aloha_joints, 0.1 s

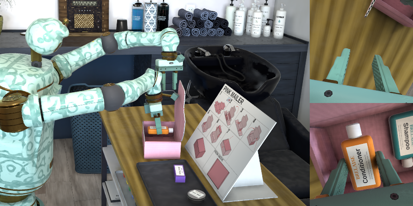R joints 111 -13 -96 55 122 -102 97, 572 112 64, 18 0 -98, 5 -100 1, 46. L joints 131 39 -108 68 -102 113 -81, 613 289 189, 4 -13 -99, -95 -33 1, 38. Torso joints 221. Base. Camera 525 -1578 741, 1 95 -32, 100 0 4
[2.278, 0.687, -1.882, 1.190, -1.788, 1.971, -1.409, 0.35, 1.934, -0.228, -1.671, 0.962, 2.133, -1.774, 1.687, 0.42, 0.221, 0.000, 0.000, 0.000]

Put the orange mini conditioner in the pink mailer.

[2.279, 0.687, -1.882, 1.190, -1.788, 1.971, -1.408, 0.35, 1.875, -0.219, -1.698, 0.989, 2.049, -1.705, 1.685, 0.40, 0.221, 0.000, 0.000, 0.000]
